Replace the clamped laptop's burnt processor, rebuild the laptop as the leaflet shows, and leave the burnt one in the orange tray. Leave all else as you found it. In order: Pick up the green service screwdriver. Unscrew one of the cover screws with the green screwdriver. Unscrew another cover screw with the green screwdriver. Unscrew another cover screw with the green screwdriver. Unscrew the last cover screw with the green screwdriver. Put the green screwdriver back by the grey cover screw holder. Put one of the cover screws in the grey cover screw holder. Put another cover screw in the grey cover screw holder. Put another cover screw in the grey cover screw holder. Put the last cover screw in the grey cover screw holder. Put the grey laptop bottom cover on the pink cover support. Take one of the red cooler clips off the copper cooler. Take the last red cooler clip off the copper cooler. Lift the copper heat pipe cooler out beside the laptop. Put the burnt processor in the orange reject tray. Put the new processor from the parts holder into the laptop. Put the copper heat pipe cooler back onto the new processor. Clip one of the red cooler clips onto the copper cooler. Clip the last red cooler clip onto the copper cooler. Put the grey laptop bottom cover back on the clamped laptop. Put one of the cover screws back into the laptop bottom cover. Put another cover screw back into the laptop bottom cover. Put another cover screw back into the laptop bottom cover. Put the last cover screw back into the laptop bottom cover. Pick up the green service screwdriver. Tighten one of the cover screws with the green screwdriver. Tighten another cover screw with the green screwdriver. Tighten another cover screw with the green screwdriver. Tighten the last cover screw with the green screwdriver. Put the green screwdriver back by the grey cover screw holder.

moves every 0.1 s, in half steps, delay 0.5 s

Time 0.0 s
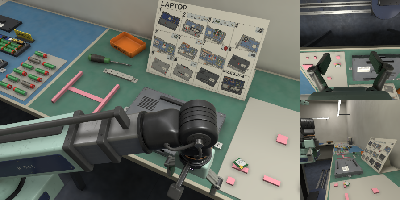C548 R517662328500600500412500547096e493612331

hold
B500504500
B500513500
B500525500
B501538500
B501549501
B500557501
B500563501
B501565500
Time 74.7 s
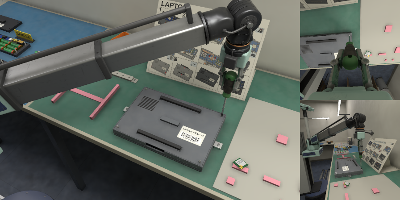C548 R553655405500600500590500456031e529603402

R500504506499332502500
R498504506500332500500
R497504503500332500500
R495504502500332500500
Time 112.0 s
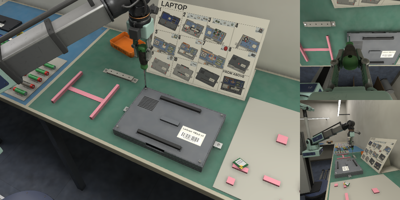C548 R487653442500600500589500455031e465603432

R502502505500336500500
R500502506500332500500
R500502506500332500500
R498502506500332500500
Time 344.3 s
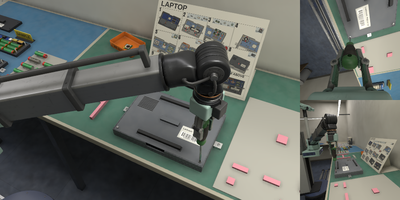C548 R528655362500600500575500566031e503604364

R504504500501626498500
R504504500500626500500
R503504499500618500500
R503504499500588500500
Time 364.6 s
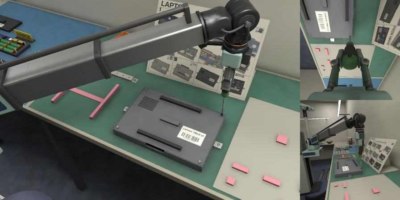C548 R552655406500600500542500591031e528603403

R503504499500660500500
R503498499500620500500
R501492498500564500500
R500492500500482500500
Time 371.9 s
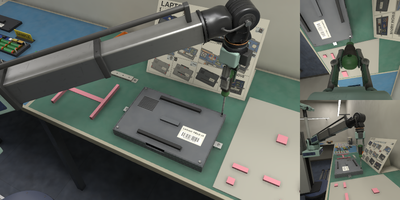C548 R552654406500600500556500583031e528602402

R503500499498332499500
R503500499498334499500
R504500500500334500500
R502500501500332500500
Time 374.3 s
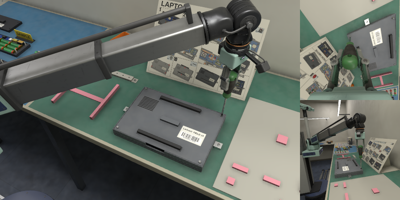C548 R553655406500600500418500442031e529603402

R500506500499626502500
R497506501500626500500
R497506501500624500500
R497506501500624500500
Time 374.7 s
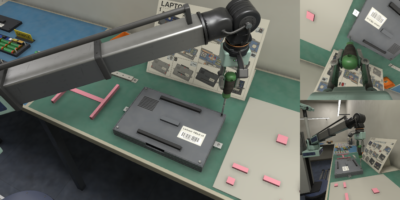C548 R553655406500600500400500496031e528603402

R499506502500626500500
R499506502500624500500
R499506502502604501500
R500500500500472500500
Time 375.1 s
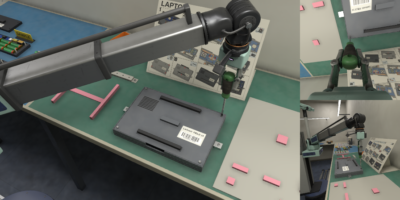C548 R553655406500600500423500564031e528603402

hold
hold
hold
hold
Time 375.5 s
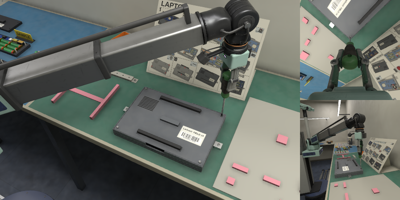C548 R552655406501600500477500597031e528603402

hold
hold
R503496499500494500500
R503492499501490503500
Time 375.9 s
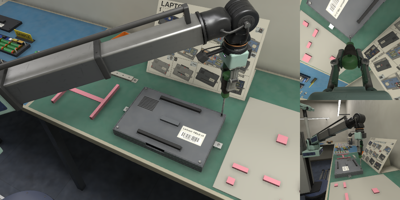C548 R552655406501600500476500597031e528603402

R503486499
R497478501500488500500
R482470508500466500500
R464464518501436498500
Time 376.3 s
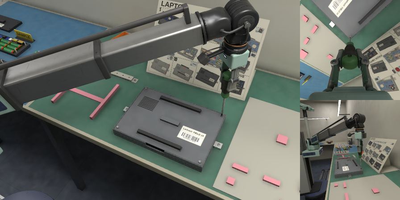C548 R552655406501600500466500594031e527603402

R440462529502412501500
R424472537501400503500
R417498548499396502500
R406500554500396500500
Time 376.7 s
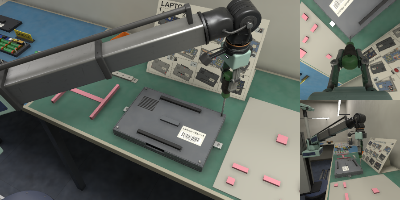C548 R553655406499600500462500593031e528603402

R393498559500394500500
R388500561500396500500
R384500564500394500500
R380500565500396500500
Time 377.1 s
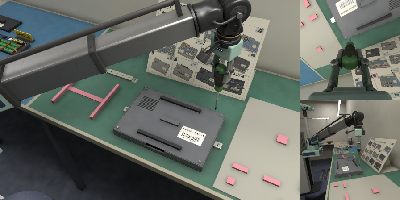C548 R547650409500600500435500576031e522599405

R381500567500394500500
R382500565500394500500
R384500564500394500500
R390500560501394503500
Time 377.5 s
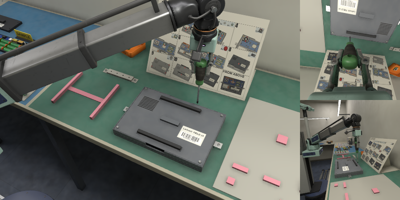C548 R530650418500600500403500523031e507599413

R398502557501396503500
R409502553501394503500
R421510545500394500500
R434516538500400500500
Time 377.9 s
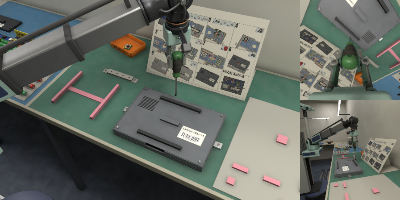C548 R512650428500600500406500467031e488599422

R457516525500426500500
R477510514
hold
hold
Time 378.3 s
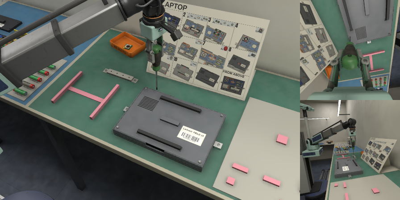C548 R496650437500600500438500422031e473600429

hold
hold
R498508499
R497514501500510500500
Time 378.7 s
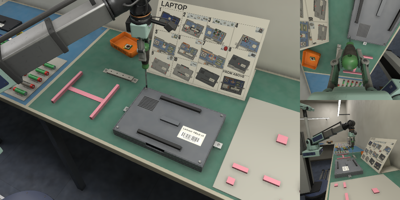C548 R487652442500600500477500403031e465602433

R498514499500552500500
R498508499500600500500
R499504497500638500500
R499502497500656500500
R498502499500664500500
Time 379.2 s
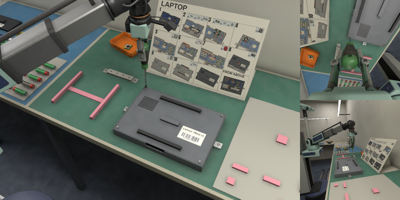C548 R487653442500600500480500402031e465602433

R498502499500666500500
R498502499500668500500
R498502499500668500500
R497500501500668500500
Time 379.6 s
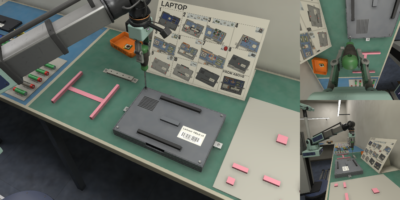C548 R487654442500600500443500418031e464604433

R497500501500668500500
R497500501500668500500
R497500501500668500500
R499500502500668500500
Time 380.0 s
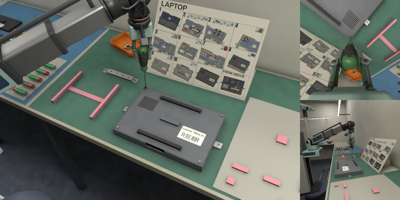C548 R486654442500600500402500480031e464604432

R498500504500668500500
R498500504500668500500
R501500503500668500500
R501500503500668500500
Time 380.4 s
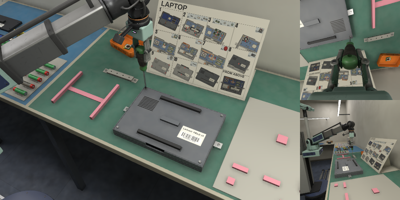C548 R486654442500600500431500572031e464604433

R501500503502668501500
R501500503500668500500
R502500501500668500500
R502500501500668500500
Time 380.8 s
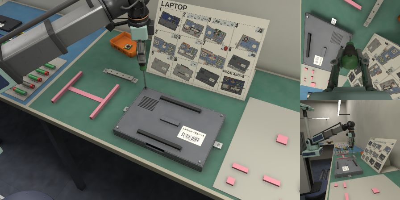C548 R486654443500600500502500600031e463604433

R502500501500658500500
R502494501500618500500
R502488501500562500500
R500488500500482500500
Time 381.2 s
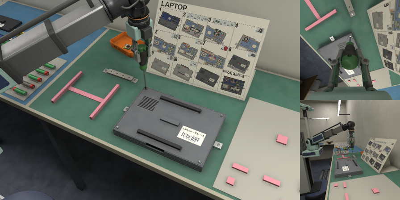C548 R486655443500600500586500552031e464604433

R498490499500412500500
R498496499500366500500
R496498498500344500500
R496500498500338500500
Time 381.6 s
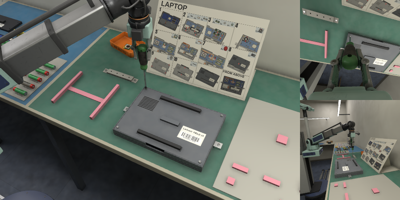C548 R486655443500600500596500471031e464604433

R496500498500334500500
R499500497500334500500
R499498497500332500500
R501498498500332500500
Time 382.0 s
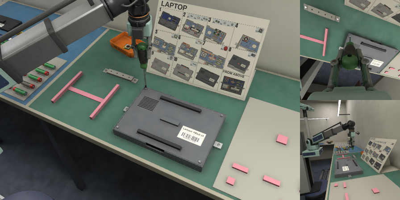C548 R486653443500600500599500487031e464603433

R501498498500332500500
R501500498500334500500
R502500496500334500500
R502500496500332500500
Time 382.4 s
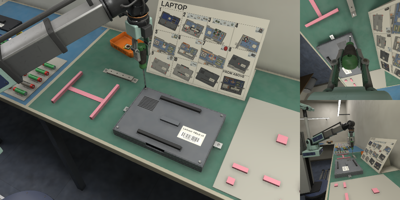C548 R486653443500600500575500567031e463603433

R502500496500332500500
R503500499498332499500
R503500499498332499500
R504500502498332499500
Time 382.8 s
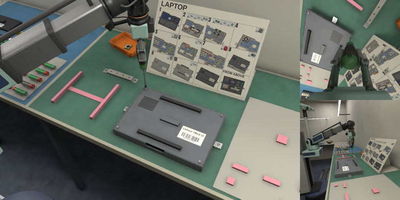C548 R486653443500600500484500599031e464603433

R504500502500332500500
R504498502500332500500
R502498501500332500500
R501498503500332500500
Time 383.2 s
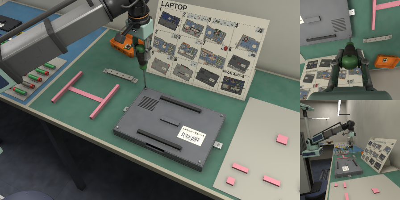C548 R486653442500600500419500559031e464603432

R501500503500340500500
R501506503500382500500
R500512500500438500500
R498512499500520500500
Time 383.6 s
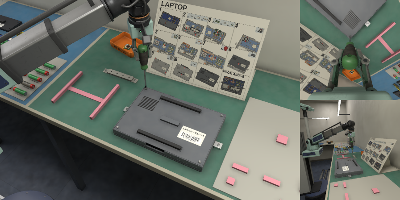C548 R486653442500600500404500473031e464603433

R499508497500588500500
R499502497500634500500
R499502497500654500500
R498502499500662500500
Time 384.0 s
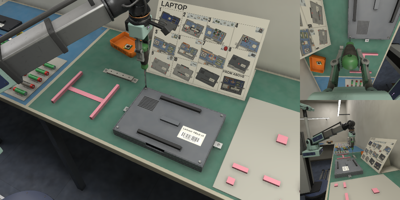C548 R487653443500600500466500406031e465603433

R498500499500666500500
R498500499500668500500
R498500499500668500500
R497500501500668500500
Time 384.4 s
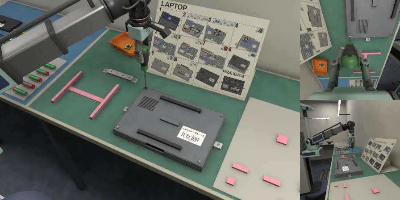C548 R487654442500600500443500418031e464604433

R497500501500668500500
R497500501500668500500
R497500501500666500500
R497500501500666500500
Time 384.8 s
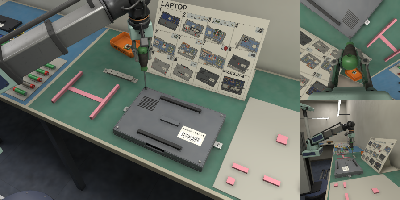C548 R486655442500600500400500491031e464604432

R498500504500668500500
R498500504500668500500
R501500503500668500500
R501502503500668500500
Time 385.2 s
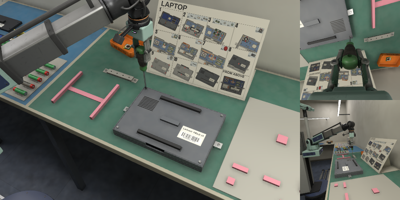C548 R486655442500600500431500572031e464604433

R501502503502668501500
R501502503500668500500
R502502501500668500500
R504502502500668500500
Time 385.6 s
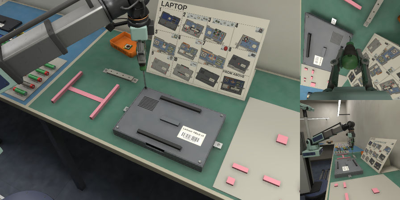C548 R486655443500600500513500599031e463604433

R502502501500660500500
R502502501500618500500
R502502501500570500500
hold
